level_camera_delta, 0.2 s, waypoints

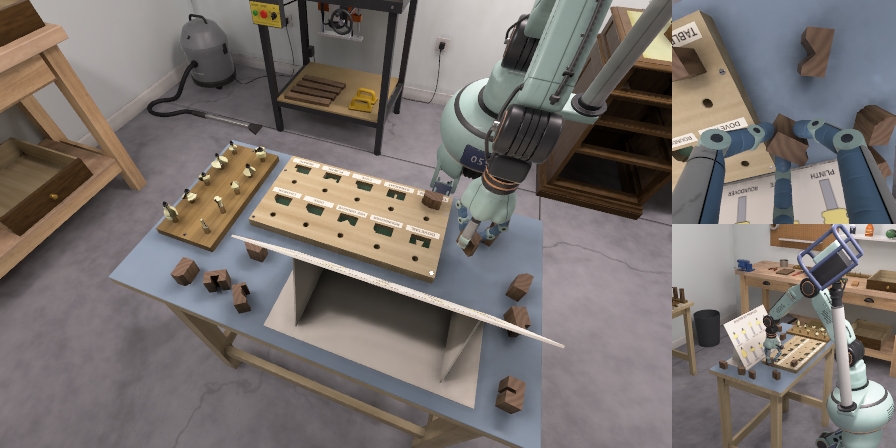R 274 557 399, -1 100 -1, 35 0 -93, 26, tips 0 -20 145, 18 9 146, -19 10 146. Base. Camera 612, -1 79 61, 100 1 0

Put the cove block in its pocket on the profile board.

R470497529499541502485t500502499i494498498m506497498 B500500500
